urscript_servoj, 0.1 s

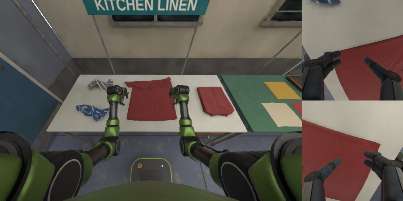R joints -1 15 95 12 -70 158, 628 -193 929, 4 -5 -100, -93 -37 -2, 56, tips 0 -37 145, 12 36 146, -12 36 147. L joints 4 15 95 14 -71 154, 627 237 926, 4 5 -100, 93 -37 2, 55, tips 0 36 145, 12 -36 146, -12 -36 147. Torso joints 677. Base. Head 0 55. Camera 107 0 1672, 57 0 -82, 0 -100 0
servoj([-0.0236, 0.2670, 1.6597, 0.2037, -1.2271, 2.7621]) # right
rq_move(143) # right
set_thumb([0.000, -0.037, 0.145]) # right
set_index([0.012, 0.036, 0.146]) # right
set_middle([-0.012, 0.036, 0.147]) # right
servoj([0.0639, 0.2642, 1.6571, 0.2504, -1.2399, 2.6824]) # left
rq_move(144) # left
set_thumb([0.000, 0.036, 0.145]) # left
set_index([0.012, -0.036, 0.146]) # left
set_middle([-0.012, -0.036, 0.147]) # left
set_torso([0.677])
set_base([0.000, 0.000, 0.0000])
set_head([-0.0001, 0.9596])

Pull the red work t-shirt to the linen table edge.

servoj([-0.0310, 0.1221, 1.7509, 0.1957, -1.1849, 2.7817]) # right
set_thumb([0.000, -0.037, 0.146]) # right
set_index([0.012, 0.036, 0.147]) # right
servoj([0.0160, 0.1268, 1.7414, 0.2254, -1.1896, 2.7391]) # left
set_thumb([0.000, 0.037, 0.146]) # left
set_base([0.000, 0.000, 0.0001])
set_head([-0.0007, 0.9569])
